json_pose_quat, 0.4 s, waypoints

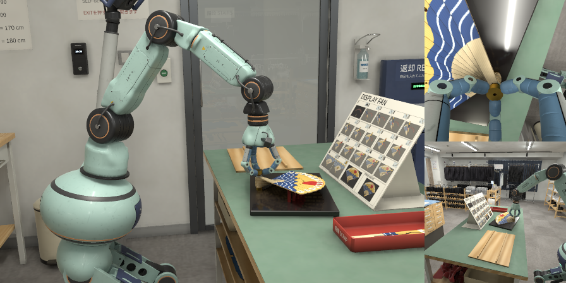R 406 -269 66, 1 0 -100, -90 44 -1, 19, tips 0 -18 132, 15 8 132, -15 8 131. Base. Camera 115 -1495 452, 12 97 -22, 99 -13 -3
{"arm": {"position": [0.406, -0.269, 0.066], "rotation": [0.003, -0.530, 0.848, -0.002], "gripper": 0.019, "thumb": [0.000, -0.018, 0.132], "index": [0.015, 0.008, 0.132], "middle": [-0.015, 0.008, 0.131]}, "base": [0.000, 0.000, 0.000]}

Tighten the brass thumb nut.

{"arm": {"position": [0.406, -0.270, 0.067], "rotation": [0.002, -0.742, 0.671, -0.003], "gripper": 0.027, "thumb": [0.000, -0.023, 0.132], "index": [0.019, 0.010, 0.132], "middle": [-0.019, 0.011, 0.131]}}
